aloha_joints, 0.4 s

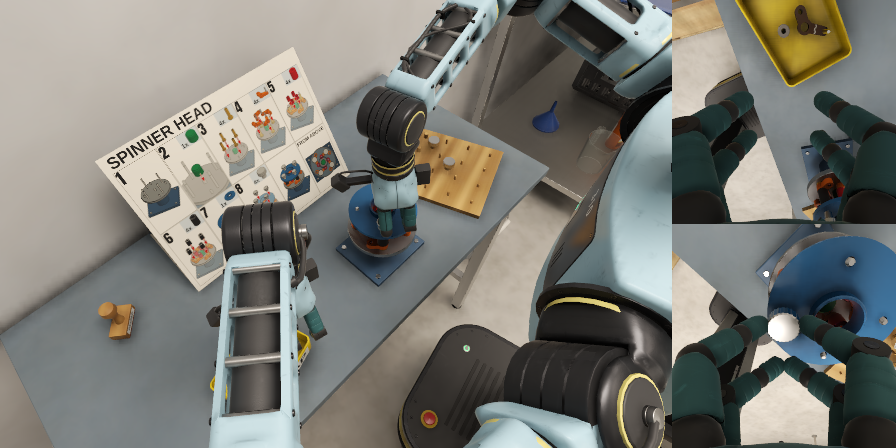R joints 113 8 -105 101 114 -78 138, 355 38 163, -7 -5 -100, 62 -78 0, 22, tips 19 -19 130, 19 19 131, -19 7 127, -19 -7 127. L joints 128 72 -122 125 -79 87 25, 386 275 175, 0 0 -100, 91 -42 0, 46, tips 19 31 131, 19 -31 131, -19 -32 131, -19 31 131. Torso joints 663. Base. Camera 184 406 739, 36 -44 -82, -82 -57 -5
[2.235, 1.250, -2.136, 2.184, -1.372, 1.513, 0.439, 0.41, 0.019, 0.031, 0.131, 0.019, -0.031, 0.131, -0.019, -0.032, 0.131, -0.019, 0.031, 0.131, 1.965, 0.138, -1.829, 1.758, 1.994, -1.369, 2.406, 0.20, 0.019, -0.019, 0.130, 0.019, 0.019, 0.131, -0.019, 0.007, 0.127, -0.019, -0.007, 0.127, 0.663, 0.000, 0.000, 0.000]

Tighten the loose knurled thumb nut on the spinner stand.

[2.235, 1.251, -2.136, 2.185, -1.373, 1.513, 0.440, 0.41, 0.019, 0.031, 0.130, 0.019, -0.032, 0.131, -0.019, -0.032, 0.131, -0.019, 0.032, 0.131, 1.896, 0.131, -1.758, 1.745, 1.849, -1.464, 1.323, 0.24, 0.020, -0.020, 0.130, 0.019, 0.023, 0.130, -0.019, 0.017, 0.129, -0.019, -0.017, 0.129, 0.664, 0.000, 0.000, 0.000]
